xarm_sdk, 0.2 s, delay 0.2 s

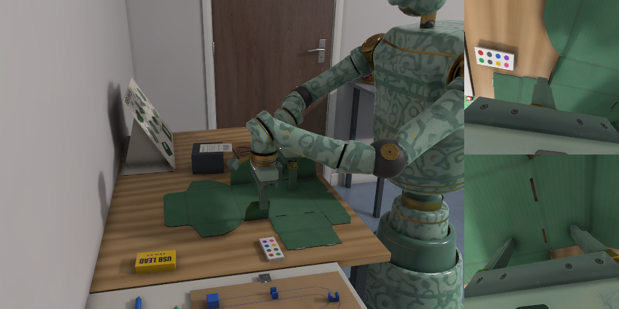R 444 -100 15, 0 0 -100, -2 -100 0, 110. L 591 145 68, 0 0 -100, -3 -100 0, 0. Base. Camera 844 1051 595, -17 -91 -38, -98 20 -3
right.set_servo_cartesian([443.8, -99.8, 14.8, 180.0, -0.2, -0.9])
right.set_gripper_position(849)
left.set_servo_cartesian([591.0, 145.1, 67.5, -180.0, -0.2, -1.6])
left.set_gripper_position(0)
base.move(0.0, 0.0, 0.0)

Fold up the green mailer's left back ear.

right.set_servo_cartesian([443.0, -100.2, 7.9, 179.5, 0.0, -0.7])
right.set_gripper_position(850)
left.set_servo_cartesian([589.8, 78.8, 48.3, -180.1, -0.2, -1.6])
base.move(0.1, 0.2, 0.0)
